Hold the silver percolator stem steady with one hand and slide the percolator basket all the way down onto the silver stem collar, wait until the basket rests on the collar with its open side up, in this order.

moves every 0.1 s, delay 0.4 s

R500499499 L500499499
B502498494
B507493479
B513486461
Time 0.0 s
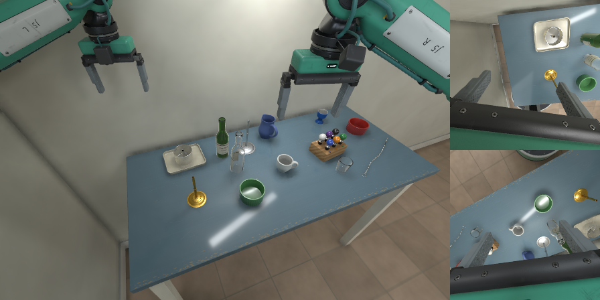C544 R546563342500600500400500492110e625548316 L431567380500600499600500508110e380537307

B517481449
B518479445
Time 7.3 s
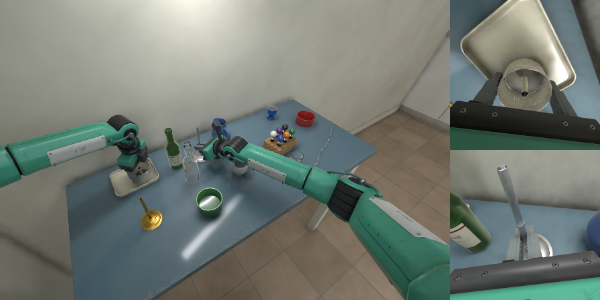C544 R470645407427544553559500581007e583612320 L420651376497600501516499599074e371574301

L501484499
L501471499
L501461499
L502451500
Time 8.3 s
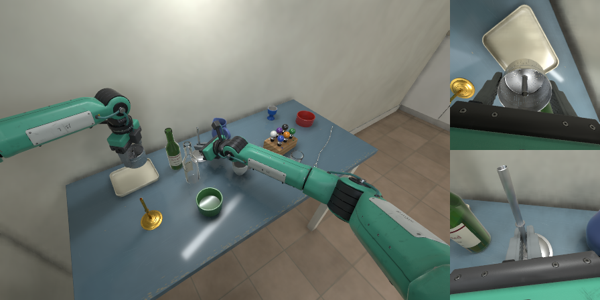C544 R470645407427544553559500581007e583611320 L421623376496600501516500599074e369561300

L522466511
L531477516
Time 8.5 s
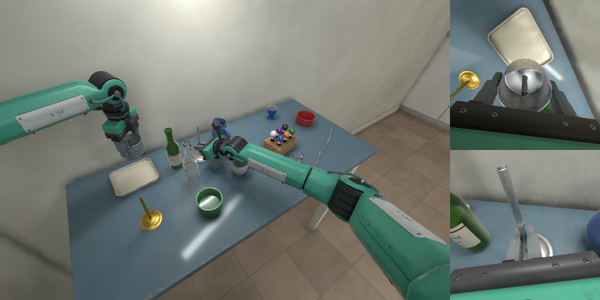C544 R470645407427544553559500581007e583611320 L422612377497600501516500599074e370556301

L537486520
L543494522
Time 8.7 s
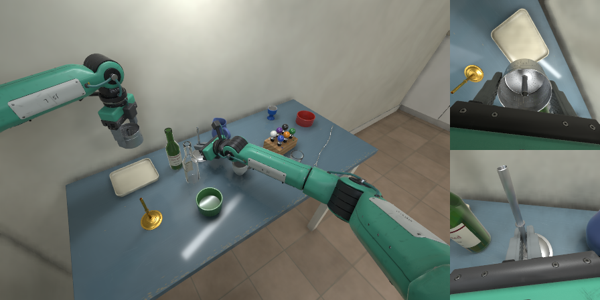C544 R470645408427544553559500581007e583611320 L425603378497600500516500599074e372553303

L546498524
L548500525
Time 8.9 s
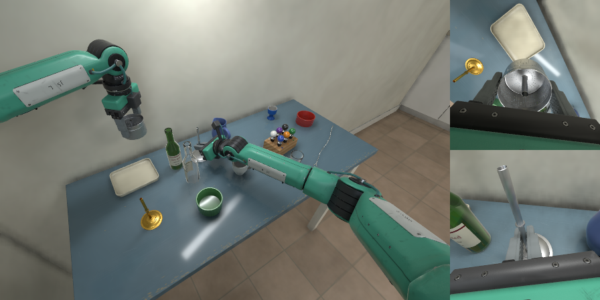C544 R470645408427544553559500581007e583611320 L431598382497600500516500599074e377550308

L548500526
L546499525
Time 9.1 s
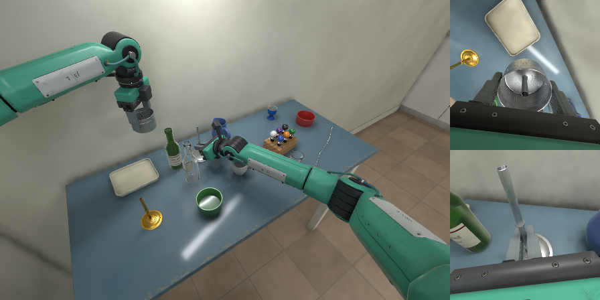C544 R470645407427544553559500581007e583611320 L440596387496600500516501599074e386549313

L543500523
L534504518
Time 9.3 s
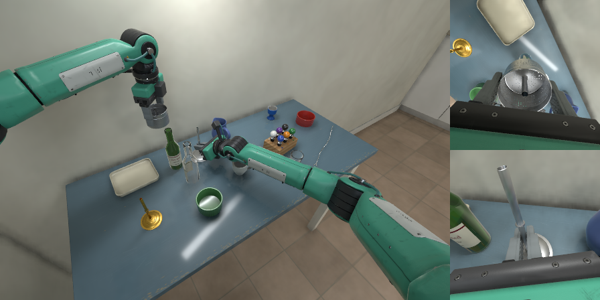C544 R470645407427544553559500581007e583611320 L450596392496600500516501599074e396549319

L523510512
L512514506
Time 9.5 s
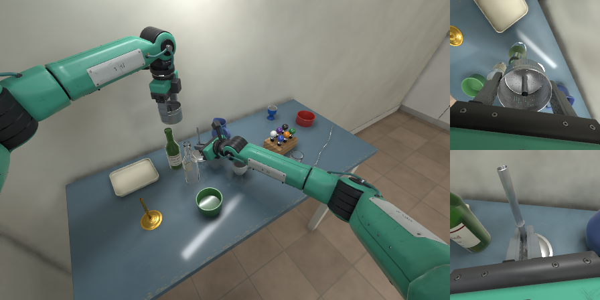C544 R470645407427543553559500581007e583611320 L460596398496600499516501599074e407549323

L507518503
L505521502
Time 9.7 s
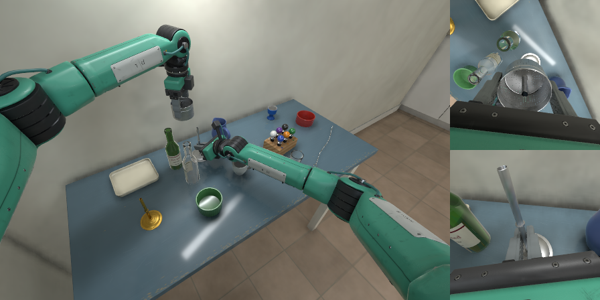C544 R470645407427543553559500581007e583612320 L468597402496600500516501599074e416549326

L504522501
L503519500
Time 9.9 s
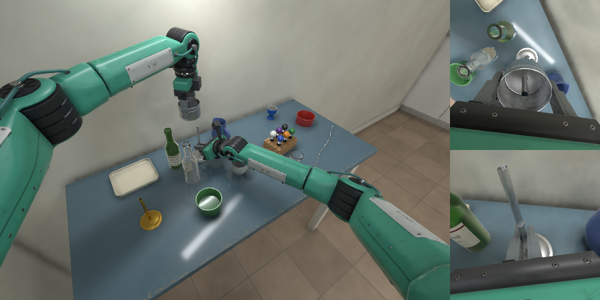C544 R470645407427543553559500581007e583612320 L471600404496600500516501599074e420551327

L501516499
L500509499
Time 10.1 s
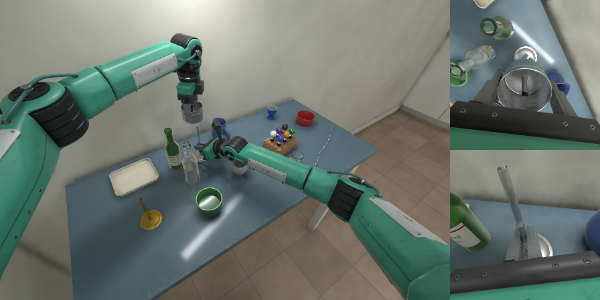C544 R470645407427544553559500581007e583611320 L472605405496600500516500599074e422553327

L500502499
hold
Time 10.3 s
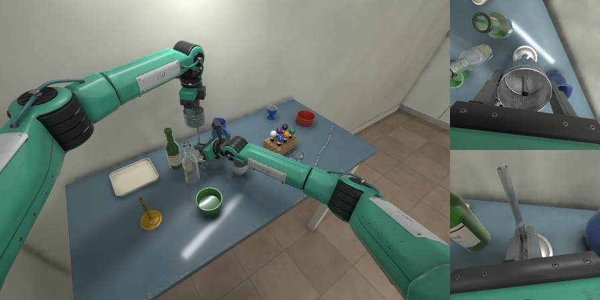C544 R470645407427543553559500581007e583611320 L473609405496600500516500599074e423556327

hold
hold
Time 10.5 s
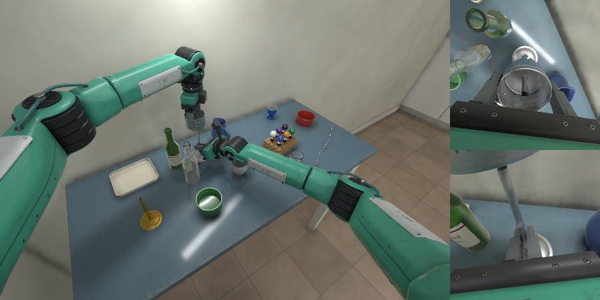C544 R470645407427544553559500581007e583611320 L473612405496600500516500599074e423557327

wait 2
L499498498
hold
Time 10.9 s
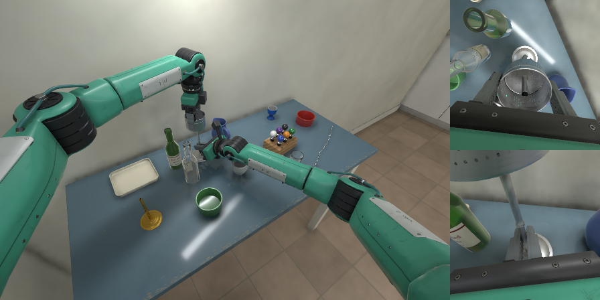C544 R470645407427543553559500581007e583612320 L473612405496600500516500599074e423557327

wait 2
L502501499
L504503499
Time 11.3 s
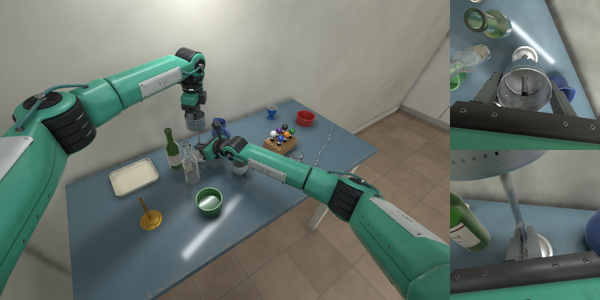C544 R470645407427544553559500581007e583611320 L473612405496600500516500599074e423557327

L504504499
L502505498
L500506498
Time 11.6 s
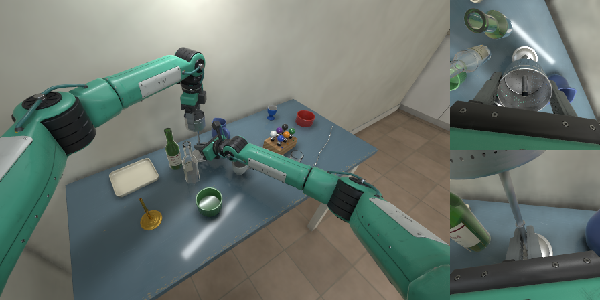C544 R470645407427544553559500581007e583611320 L473612405496600500516500599074e423557327

L499508498
L500513498
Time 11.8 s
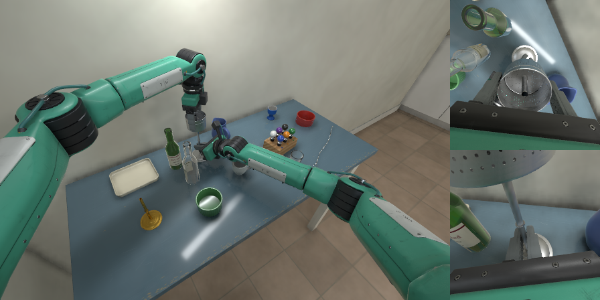C544 R470645407427543553559500581007e583611320 L474613405496600500516500599074e424557328

L500517499
L500519499
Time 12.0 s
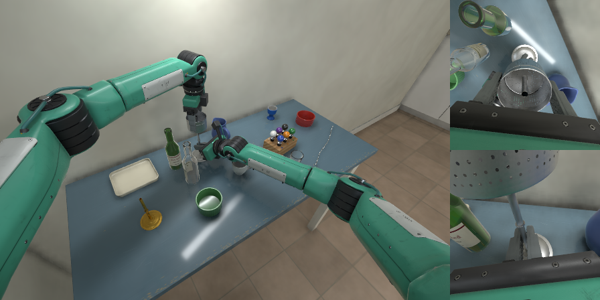C544 R470645407427543553559500581007e583612320 L474614405496600501516500599074e424558328

L500519498
L499518498
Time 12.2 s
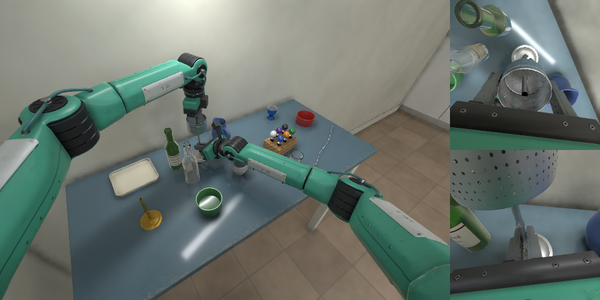C544 R470645407427543553559500581007e583612320 L474617405496600500516500599074e424560328

L499517498
L500513498
